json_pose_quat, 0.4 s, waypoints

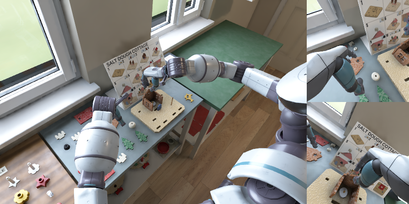R 762 -55 144, 12 1 -99, 99 6 12, 21, tips 21 37 153, 30 78 155, 6 79 155. L 735 199 91, -26 -28 -93, -97 4 26, 57, tips 23 -20 139, 31 -141 149, 9 -54 93. Base. Camera 226 533 926, 42 -50 -75, -72 -69 6
{"right": {"position": [0.762, -0.055, 0.144], "rotation": [0.041, 0.682, 0.728, 0.046], "gripper": 0.021, "thumb": [0.021, 0.037, 0.153], "index": [0.030, 0.078, 0.155], "middle": [0.006, 0.079, 0.155]}, "left": {"position": [0.735, 0.199, 0.091], "rotation": [0.192, 0.694, -0.694, 0.007], "gripper": 0.057, "thumb": [0.023, -0.020, 0.139], "index": [0.031, -0.141, 0.149], "middle": [0.009, -0.054, 0.093]}, "base": [0.000, 0.000, 0.000]}

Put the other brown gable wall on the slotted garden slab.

{"right": {"gripper": 0.020, "thumb": [0.021, 0.038, 0.153], "index": [0.030, 0.078, 0.154], "middle": [0.006, 0.078, 0.154]}, "left": {"position": [0.766, 0.200, 0.066], "rotation": [0.024, 0.823, -0.567, 0.013], "middle": [0.009, -0.055, 0.093]}}
